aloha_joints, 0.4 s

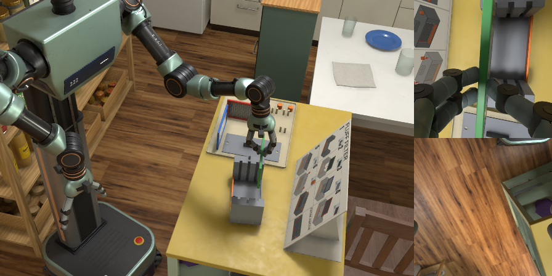R joints -30 139 132 -75 36 138, 371 -326 1141, 0 0 -100, 0 100 0, 126, tips 0 -75 146, 12 74 147, -12 74 147. L joints 44 -1 71 3 -104 27, 660 214 1097, 19 -7 -98, -89 -43 -14, 2, tips 0 10 145, 12 -9 146, -12 -9 146. Torso joints 886. Base. Camera 1121 -888 2288, -38 61 -70, 83 55 4
[0.762, -0.013, 1.238, 0.061, -1.808, 0.471, 0.02, 0.000, 0.010, 0.145, 0.012, -0.009, 0.146, -0.012, -0.009, 0.146, -0.531, 2.427, 2.298, -1.312, 0.623, 2.412, 1.00, 0.000, -0.075, 0.146, 0.012, 0.074, 0.147, -0.012, 0.074, 0.147, 0.886, 0.000, 0.000, 0.000]

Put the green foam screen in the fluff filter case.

[0.777, -0.050, 1.170, 0.030, -1.763, 0.546, 0.00, 0.000, -0.012, 0.134, 0.012, 0.008, 0.138, -0.012, 0.008, 0.138, -0.530, 2.424, 2.299, -1.313, 0.625, 2.412, 1.00, 0.000, -0.075, 0.146, 0.012, 0.074, 0.147, -0.012, 0.074, 0.147, 0.886, 0.000, 0.000, 0.000]
